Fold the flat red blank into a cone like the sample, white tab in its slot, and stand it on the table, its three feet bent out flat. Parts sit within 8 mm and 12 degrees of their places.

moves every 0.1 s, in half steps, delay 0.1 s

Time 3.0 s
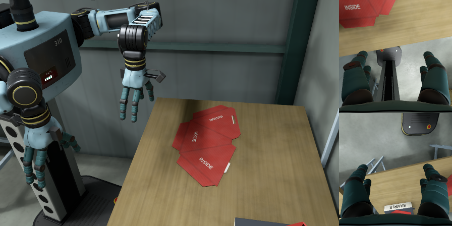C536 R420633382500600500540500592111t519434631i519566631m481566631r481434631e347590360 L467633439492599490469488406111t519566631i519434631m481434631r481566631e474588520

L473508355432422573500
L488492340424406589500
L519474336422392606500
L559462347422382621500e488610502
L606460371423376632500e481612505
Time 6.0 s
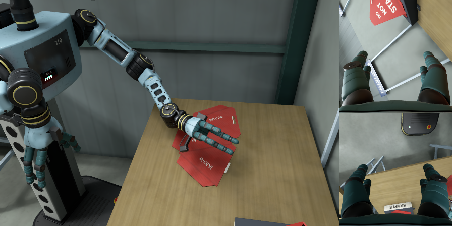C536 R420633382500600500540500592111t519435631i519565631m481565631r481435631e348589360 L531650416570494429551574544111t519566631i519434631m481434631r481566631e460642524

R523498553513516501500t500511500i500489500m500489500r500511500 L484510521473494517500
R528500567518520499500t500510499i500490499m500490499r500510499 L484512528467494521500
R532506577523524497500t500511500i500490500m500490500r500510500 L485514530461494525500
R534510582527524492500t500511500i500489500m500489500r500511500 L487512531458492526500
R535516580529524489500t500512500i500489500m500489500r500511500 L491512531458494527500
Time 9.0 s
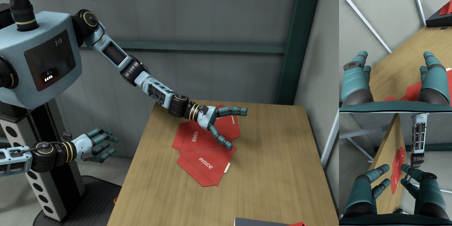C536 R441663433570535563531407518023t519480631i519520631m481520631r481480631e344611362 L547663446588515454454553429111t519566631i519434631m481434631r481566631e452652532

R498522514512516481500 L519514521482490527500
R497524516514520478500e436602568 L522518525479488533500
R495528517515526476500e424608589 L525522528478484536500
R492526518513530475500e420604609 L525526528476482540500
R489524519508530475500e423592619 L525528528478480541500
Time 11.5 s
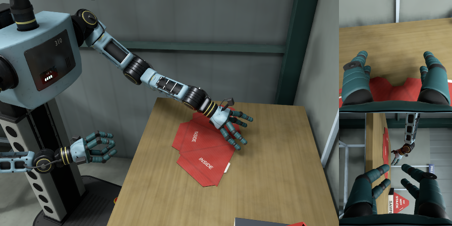C536 R439674441595500533501400500023t519480631i519520631m481520631r481480631e317648407 L557680457580551470465500406111t519566631i519434631m481434631r481566631e456647526

R505600504 L490542502
R522588510 L475528507
R539568515 L458514510500498500500
R549540519 L435508515
R547520518 L415508520
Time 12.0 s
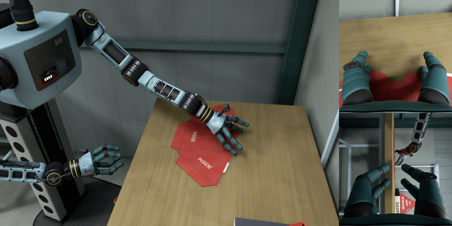C536 R443689442595500533500400500023t519480631i519520631m481520631r481480631e323654411 L553684458581551470465500406111t519566631i519434631m481434631r481566631e454649527

R532506512 L394508524501498503500e442548560
R517500507 L380508527501496503500e433546565
L371508527e429542563
L368508528502496501500e424538559
L368508528502496501500e422532555
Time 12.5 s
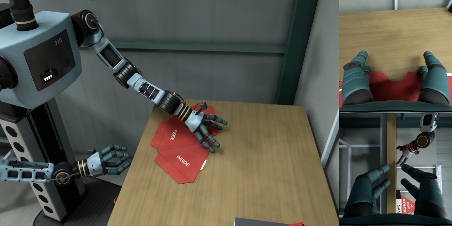C536 R448691444594500533500400500023t519480631i519520631m481520631r481480631e329658412 L532684462581551471467500406111t519566631i519434631m481433631r481566631e443658538

L368508528m500502501e421528553
L370508529501496503500e420522548
L374508529503496503500e424516546
L385508524503496503500e430510537
L399508522501496503500m500502501e438506532
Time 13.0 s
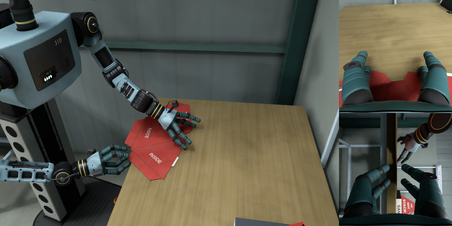C536 R448691444594501533501400500023t519480631i519520631m481520631r481480631e329658412 L507684468582551473469500405111t519566631i519434631m481433631r481566631e427663549

L416508518e448504525
L432508516501496503500e458502521
L454508511
Lm500503500
L488508503
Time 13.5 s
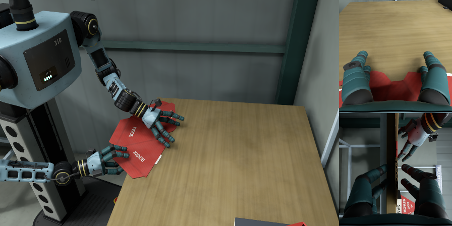C536 R448691444594501533501400500023t519480631i519520631m481520631r481480631e329658412 L493684471582551475471500404111t519566631i519434631m481433631r481567631e417664554

Lr500499501
Lm500502501
hold
Rt500505500i500495500m500495500r500505500 L495502502502502501500t500494500i500506500m500509501r500493500
R503500499 L497480507506504496500t500488500i500512500m500513501r500487500
R505500498500498500500t500505500i500495500m500495500r500505500 L495454515512506492500t500488500i500512500r500488500
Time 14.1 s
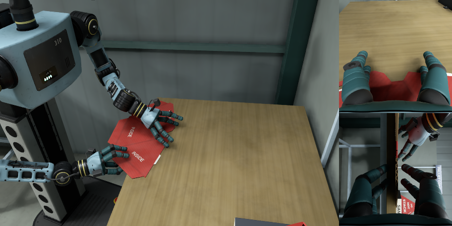C536 R448691444594501533501400500021t519481631i519519631m481519631r481481631e329658412 L493684471582551475471500404111t519565631i519435631m481434631r481566631e417664554

Rt500505500i500495500m500495500r500505500 L485438529521508483500t500489500i500511500m500512500r500488500
Rt500505500i500495500m500495500r500505500 L472438540527508477500t500489500i500511500m500511500r500489500
Rt500505500i500495500m500495500r500505500 L454456552534508471500t500489500i500511500m500510500r500489500e491480555
Rt500505500i500495500m500495500r500505500 L444472559539508469500t500489500i500511500m500511500r500489500
Rt500505500i500495500m500495500r500505500 L439486561540508467500t500489500i500511500m500511500r500489500
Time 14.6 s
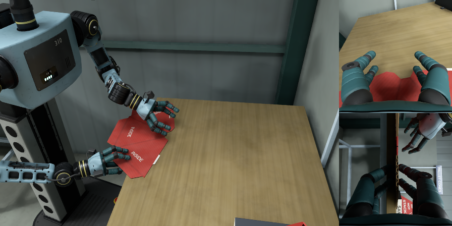C536 R449691444594501534501400500004t519490631i519511631m481511631r481489631e330658411 L488674478587544478467519408073t519544631i519454631m481454632r481546631e416661563

Rt500505500i500495500m500494500r500505500 L436492562542508468500t500489500i500511500m500511500r500489500
Rt500504498i500494497m500493497r500506497 L436494562540506467500t500488500i500511500m500511500r500489500
Rt500512493i500481489m500480489r500517490 L434494561540508467500t500488500i500512500m500511500r500488500e482460562
Rt500519487i500470480m500470479r500527481 L437496560539510469500t500488500i500512500m500512500r500488500e490454563
Rt500521486i500469478m500468477r500530479 L440498559539514469500t500494499i500511499m500511499r500488499
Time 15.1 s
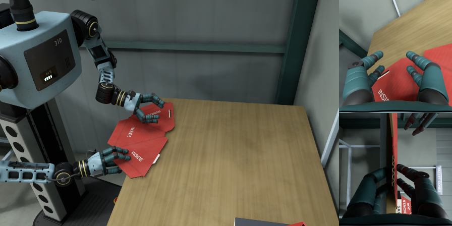C536 R449691444594500534500400500000t519494631i519507631m481508631r481494630e330658411 L476672490594530483470551419039t519526632i519470632m481470632r481530632e412654576

R498500499t500520488m500469478r500529480 L442502558538518468500t500496499i500506499m500506499r500494499
L445504557537522470500i500502499m500502499r500498499
Ri500470479 L450506555536524472500t500496499i500505498m500505498r500495498
L453506554536526472500t500499500i500502500m500502500r500497500
L454508552533528473500t500498499i500505499m500505499r500495499
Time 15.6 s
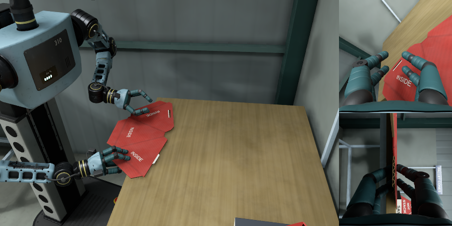C536 R449691444594500534500400500000t519494630i519507630m481507631r481495630e330658411 L465672502596515476473575440023t519519630i519479630m481479630r481521630e414641589

L454508550533528473500t500501501i500500501m500500501r500500501
L456508551533530473500t500498500i500503500m500503500r500497500
L456508551533530473500t500502501i500498501m500499501r500501501
L456508551533530473500
L456508551533528473500
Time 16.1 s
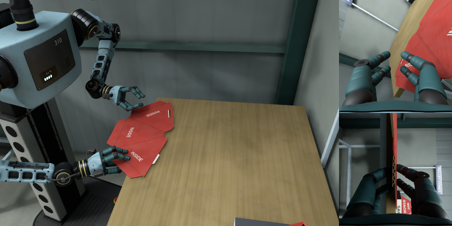C536 R449691444594500534500400500000t519494630i519507630m481507631r481495630e330658411 L457673511592506460478590462020t519518631i519482630m481482631r481518630e419630596

L456508551533528473500i500499500
L456514551533528473500
L457538549533526475500
L460564546530524476500
L466588538524518480500
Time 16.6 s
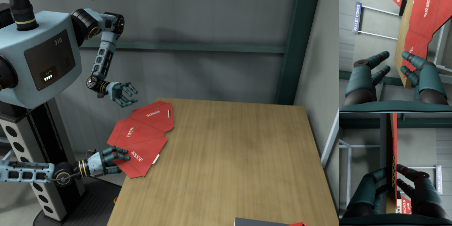C536 R449691444594501534500400500000t519494630i519507630m481507631r481495630e330658411 L448676521583501444490599487024t519520631i519480631m481480631r481519631e424620599

L476594526518514484500
L494572508
L513540490
L538512468504500500500
L557498453
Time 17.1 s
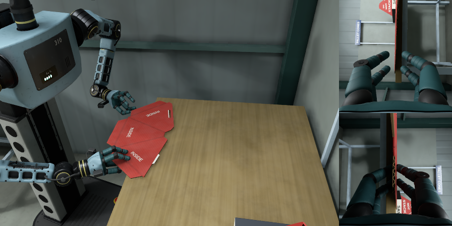C536 R449691444594501534501400500000t519494630i519507630m481507631r481495630e330658411 L444691525577499436500600499024t519520631i519480631m481480631r481520631e419627597

L568494442
L569494441
L565494445
L555496454
L538498468
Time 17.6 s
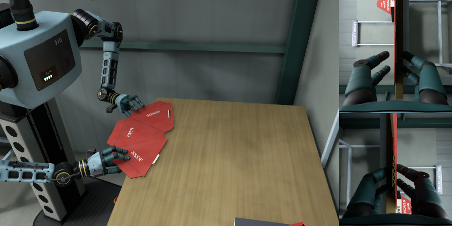C536 R449691444594501533501400500000t519494630i519507630m481507631r481495630e330658411 L456691515577500437500600500024t519520631i519480631m481480631r481520631e421630595

hold
hold
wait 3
Rt500519489m500468477r500528481
hold
L499500497
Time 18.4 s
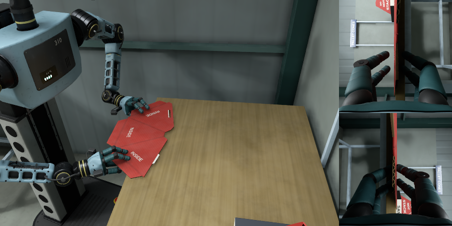C536 R449691444594501534501400500000t519494630i519507630m481507631r481494630e330658411 L461691511577500436500600500024t519520631i519480631m481480631r481520631e422631594

hold
hold
L501500498
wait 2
L496500500t500495500i500504500m500505500r500495500
L494500499
L494500499t500495500i500504500m500505500r500495500
Lt500495500i500504500m500505500r500495500
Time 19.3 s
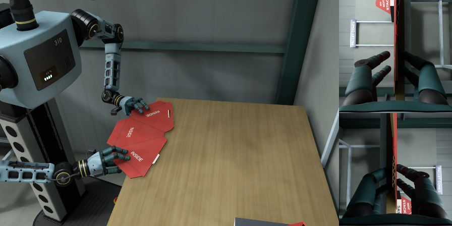C536 R449691444594501534500400500000t519494630i519507630m481507631r481494630e330658411 L461691511577500436500600500018t519517631i519482631m481483631r481517631e422632594

Lt500495500i500504500m500505500r500495500
R500500500498500499500 L498498499t500495500i500504500m500505500r500495500
R500494500491500496500 L498494499506502496500t500495500i500504500m500505500r500495500
R500486500481500494500 L498486499513502490500t500495500i500504500m500505500r500495500
R500474500469500491500 L499476497522500484500t500495500i500504500m500505500r500495500
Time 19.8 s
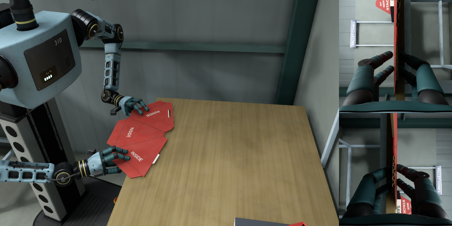C536 R449690444594500533499400503000t519494630i519507630m481507631r481494630e329658411 L460690511577500436501600502004t519509631i519488631m481491631r481509631e422631594

R499464502461500490500 L499468497528500480500t500499500i500504500m500501500r500499500
R500458500455500487500 L501460492533500475500i500504500r500500499
R503454497454502486500 L506458487534502476500t500494497i500507497m500509496r500491496
R509456493452502486500 L512460477535502474500t500485492i500518490m500521488r500477488
R516460487449502487500t500519490i500469478m500470479r500530480 L521462467535504474500t500478487i500528482m500530480r500467479
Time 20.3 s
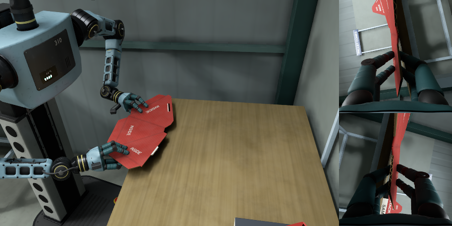C536 R449684444594502533493404526000t519494630i519507630m481506630r481493630e327656411 L460685510577502436514597519000t519507631i519491631m481493631r481509631e424627596

R521462481449504487500 L530464456533506473500t500478486i500530479m500531478r500465476
R527462477449504487500 L537464449533506473500t500478487m500530479
R532462472451506488500 L543464440533508473500
R538462468451506488500 L550464434535508474500i500529480r500467477
R541462465451506488500 L553464427535510474500
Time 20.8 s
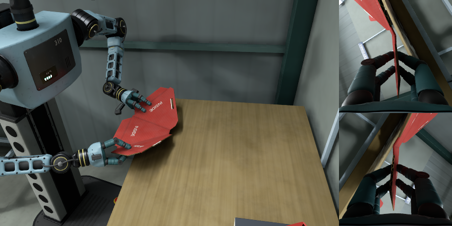C536 R454676439596505528486421559000t519494630i519507630m481505630r481493630e329657408 L467677501576504435533584542000t519505630i519493630m481495630r481507631e426626595

R544464463450506489500 L557462422533510473500
R548462460450508489500 L559462419533510473500
R551462459450508489500 L562462416532510472500
R551464459452508490500 L563462414532512472500
R552466459451508492500 L561464413532512472500
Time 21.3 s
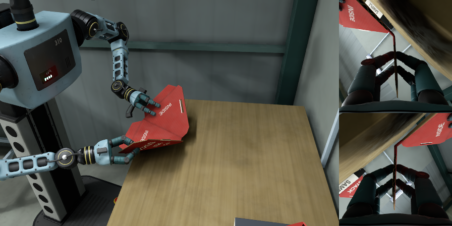C536 R464669431598506521485446583000t519494630i519507630m481505630r481493630e337657400 L479670486573505432550565558000t519505630i519493630m481495630r481507631e428634590

R552468459450510494500 L560464412532512472500
R552468461450510494500 L558466412531512470500e543544445
R551472463450510494500 L554466415531512470500
R549474467450508494500 L552468416531510470500
R548476470450508494500 L547470420529510469500
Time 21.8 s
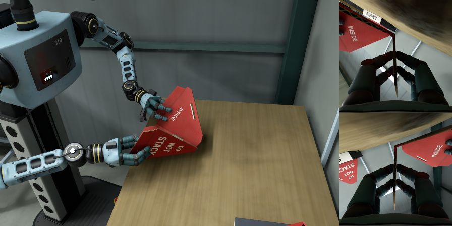C536 R474663423599507512490478597000t519494630i519507630m481506630r481493630e348656391 L491664469569506428565540565000t519505630i519493630m481495630r481507631e436643580

R544478473450506496500 L544472423529510469500
R542482479450506496500 L537476429529508469500
R538486484449506498500 L530478435529508469500
R532492492449506498500 L523482442529506469500
R525494498449504498500 L515486450529506469500
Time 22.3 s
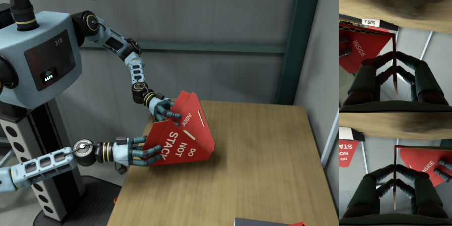C536 R482659418600507506494509599000t519494630i519507630m481506630r481493630e356654387 L499660457567507426573514567000t519505630i519493630m481495630r481507631e444645571

R517498505451502498500 L507490459529504469500t500479488r500467477
R512502512452500499500 L498494469526504470500
R506506516457500499500 L492498477525502472500
R504508517461500499500m500471479r500531479 L488500482522502475500
R501506513472500499500 L488500486519500476500
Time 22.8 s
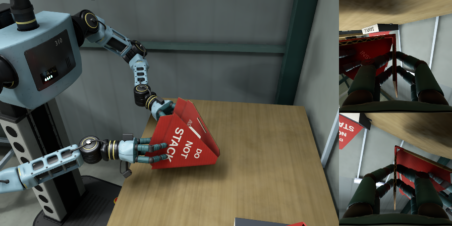C536 R486659418600506501496541591000t519494630i519507630m481506630r481493630e362653385 L501659449566507425575486565000t519505630i519493630m481494630r481507631e450644565

L488502488518500479500
R498500504497500501500 L487502490517502481500
R498498499506500501500 L487502490517502481500
R499498497513500501500e502496494 L489502491513502484500
R500496496517498501500 L491502492510500487500
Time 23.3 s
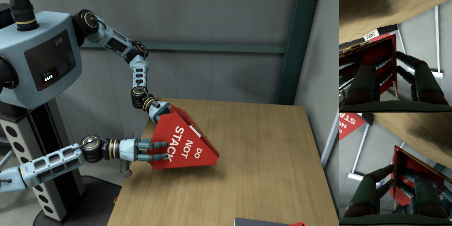C536 R486660419600506500497551586000t519494630i519507630m481506630r481493630e363653385 L499659447567507426571466562000t519505630i519492630m481495630r481507631e451644563

R500494496519498502500 L492504492509500489500t500481489i500531479
R502494494520498500500t500520488r500530480 L492504494509502489500
R502494494520500500500 L492502494508502491500
R502494496522500501500 L492502494506502492500
R501496494521500502500 L495500496505500493500
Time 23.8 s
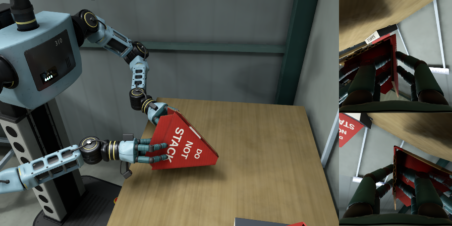C536 R486659417600506501496541591000t519494630i519506630m481506630r481493630e362652384 L498660446567507427568457559000t519505630i519492630m481495630r481507631e452645562

R499494493521500502500 L495500496r500466476
R501494494519500502500r500528482 L496502498502500496500
R500496496515500500500
R499498502500500500500 L497502501
R499500508486500498500i500471479m500467477r500525483
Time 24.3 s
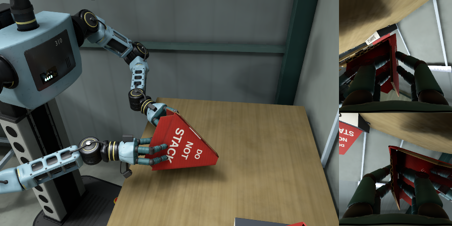C536 R486659416600507502496529596000t518493630i519506630m481509631r481496629e361652384 L497660445568506427567454558000t519504630i519492630m481495630r481508631e452645561

R498502514472500499500
R499504517470500498500
R500502511485500500500
R499500502504500500500m500471480r500529481
R500496496522500501500 L497498497500502500500
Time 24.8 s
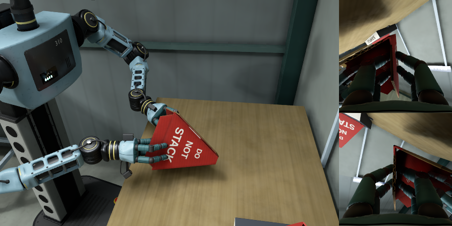C536 R486659417600506501497542591000t519493630i519506630m481505629r481493630e362652384 L497660446568506427567454558000t519504630i519492630m481495630r481508631e452645561

R499496491530500502500 L499498497499502502500
R499494491525500502500 L498498499
Rm500469479
Rm500467478r500526483
hold
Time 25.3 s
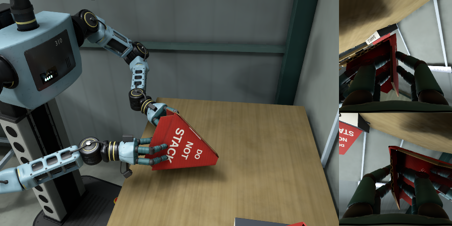C536 R486659416600507502496529596000t518493630i519506630m481509631r481496629e361652384 L497660445567506426568455558000t519504630i519492630m481495631r481508631e452645561

hold
L498494504t500490496i500517491m500517491r500481490e506492502
L498486506t500501500i500501500m500499500r500499500e508490506
L493478512t500502500i500498500m500498500r500502500e507486514
L486472522t500504500i500496500m500497500r500504500e503484523
L474470541t500511500i500490499m500490499r500511499e494478539
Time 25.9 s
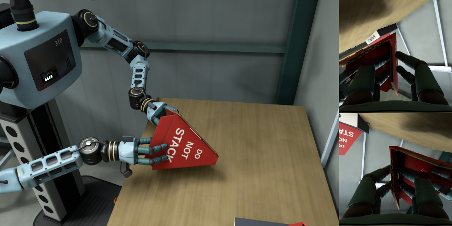C536 R486658416600507502496528596000t518493630i519506630m481508631r481496630e361652384 L497658446567507426568454558000t519506630i519490631m481492632r481509632e453644562

R498500499500500500500 L459472559t500522501i500476499m500476498r500521500e486472557
R498498499498498499500 L441476581499500502500t500532501i500463498m500462496r500530500
R500496500496496498500 L429480594498500506500t500536501i500462500m500458497r500536500
R502492496493492495500 L441482586497498518500t500532500i500471500m500469500r500532500
R503488493490488493500 L464484567495498533500t500520499i500485500m500483501r500522499
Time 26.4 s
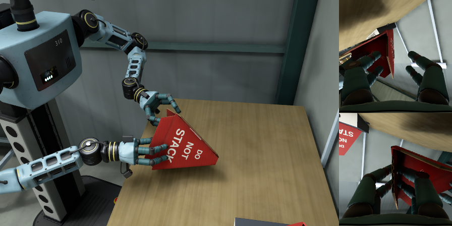C536 R486658416600507503495528596000t519493630i519506630m481507630r481495630e361652384 L489653458567507426568455558067t519539632i519456631m481457630r481538632e450637574

R504482486486482492500 L489486545494498543500m500494501
R505478485483478493500 L506486531494498550500
R506474485483476493500 L514486523493498551500
R506470485483476495500 L515486520492498553500
R507466488484474497500 L517486521493498551500
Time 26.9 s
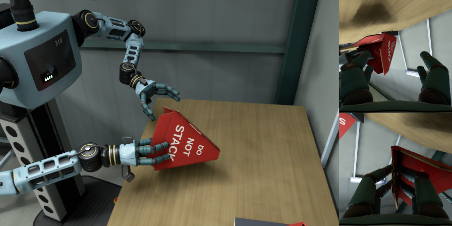C536 R488654414599502516484538591000t519493630i519506630m481507630r481495630e362647378 L486651468563525427577481560102t519559631i519441631m481440631r481559631e449624585

R507462488482474501500 L518486519493500551500
R507462488482474501500 L518486519493500551500
R508460486481474503500 L518486519495498552500
R507460488481472503500 L518486519495498552500
R509458489481472505500 L518486519495498552500
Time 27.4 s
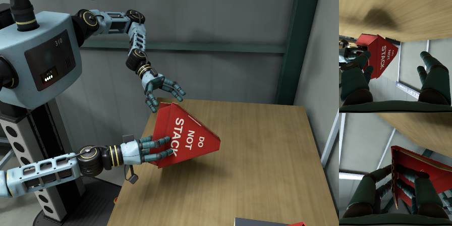C536 R489648412595505531470548583000t519493630i519506630m481507630r481495630e365637370 L490649471553541426579508561102t519559631i519441631m481440631r481559631e449616587

R508460491481472505500 L518486514492498553500
R509462489480472502500 L519486512492498553500
R508464491478470499500 L518486510492498553500
R508464492478468499500 L517486507493498551500
R507466494477468497500 L515488505493498551500
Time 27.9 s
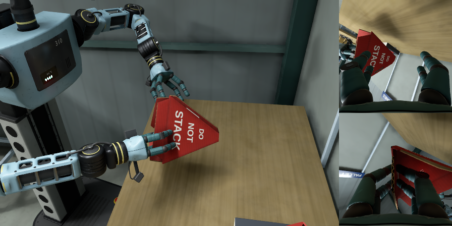C536 R492640410586513549453559566000t519493630i519506630m481507630r481495630e371622363 L494647475535555424568541561102t519559631i519441631m481440631r481559631e450609588

R508468497478468495500 L515488500493498551500
R507472499478468490500 L514488497492500553500
R504474500478468486500 L513486495492500553500
R503478499479468482500 L512486492492500553500
R500480500480468481500 L511486490493498551500
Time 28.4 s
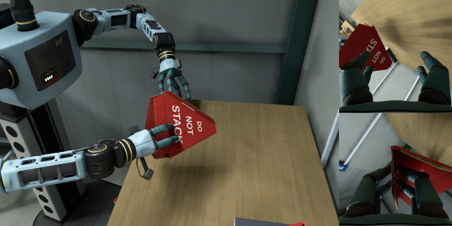C536 R493635410575517564445569547000t519493630i519506630m481507630r481495630e376619363 L497645475517561423550562560102t519559631i519441631m481440631r481559631e453610586

R498484499482468477500 L513488486493498551500e529514467
R497486501482468475500 L513490484493498551500
R495490502486468472500 L514490482493498551500
R493492501487468470500 L513490480493498551500
R491496501487468468500 L512488477493498551500
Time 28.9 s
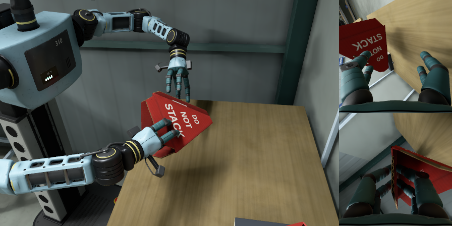C536 R493632410562516577448582525000t519493630i519506630m481507630r481495630e382621366 L500643472496560420524579557102t519559631i519441631m481440631r481559631e459613580

R489498500488470467500 L511490474493500551500
R490500498490470467500 L510490472493498551500
R487502499492470468500 L511490470493498551500
R486502498492472468500 L509490469493498551500
R486502498492472468500 L509490469493498551500
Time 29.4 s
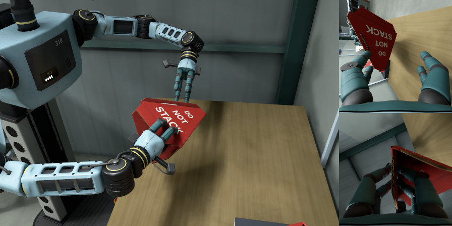C536 R491632410546510588466594507000t519493630i519506630m481507630r481495630e390625370 L502641466475550417490584553102t519559631i519441631m481440631r481559631e465618568

R486500498491474470500 L510490467493498551500
R486500496490474472500 L510492467493498551500
R486498498490474474500i500471480m500468477r500527481 L510492467493498551500
R486498498491474476500 L509492469494498550500e519510441
R487496499490476478500 L508492471495498548500
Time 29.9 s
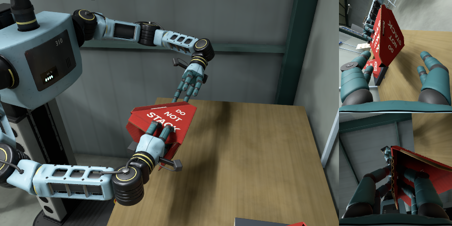C536 R488632410531508595485599496000t519493630i519506630m481507630r481495630e397624374 L504639459460534415460577549102t519559631i519441631m481440631r481559631e469622557

R487494499488478482500 L507494473494498543500
R489492500489482484500 L506494476495498537500
R491492501490484489500 L504494480495498531500
R493494501492490492500
L499496493498500510500
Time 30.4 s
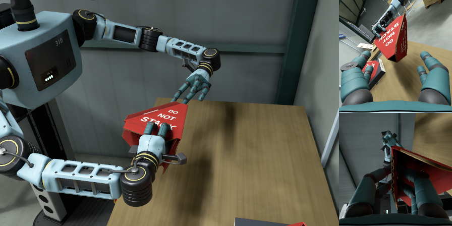C536 R486631409520512597497599489000t519493630i519506630m481507630r481495630e401621376 L506638454454520414441566547102t519559631i519441631m481440631r481559631e471623550

hold
hold
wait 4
L497498503
hold
hold
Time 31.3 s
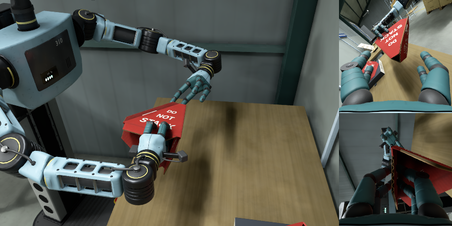C536 R486631409517513598499599487000t519493630i519506630m481507630r481495630e402620377 L506638454453517413438563546102t519559631i519441631m481440631r481559631e471624548

hold
L484504476500500504500t500495500i500505500m500505500r500495500
L472510449499502506500
L461514424501502509500t500495500i500505500m500505500r500495500
L455516413499502508500t500496500i500505500m500505500r500496500
L455516417499502506500t500495500i500505500m500505500r500496500
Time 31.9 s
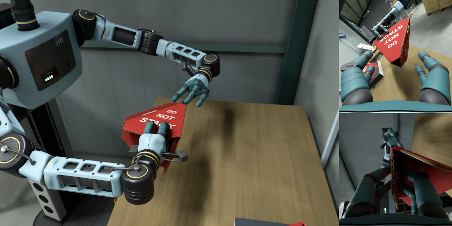C536 R486631409517513598499599487000t519493630i519506630m481507630r481495630e402620377 L503639448452516414437562547092t519554631i519446631m481445631r481555631e471625545

L457512427t500495500i500505500m500505500r500496500
L464510441t500495500i500505500m500505500r500495500
L471506455t500495500i500505500m500505500r500495500
R497498503 L480504472t500495500i500505500m500505500r500495500
Lt500495500i500505500m500505500r500495500
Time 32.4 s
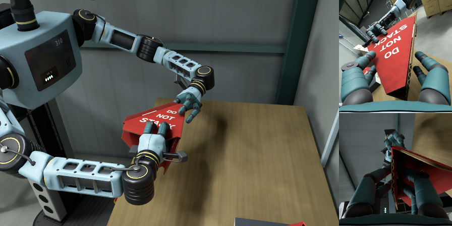C536 R486631409517513598499599487000t519493630i519506630m481507630r481495630e402620377 L495641433450514414435560547078t519547631i519452631m481452631r481549631e470629537

Lt500495500i500505500m500505500r500495500
Lt500501500i500505500m500505500r500495500
Lt500501500i500505500m500505500r500500499
Li500505500m500505500r500501500
Li500505500m500505500
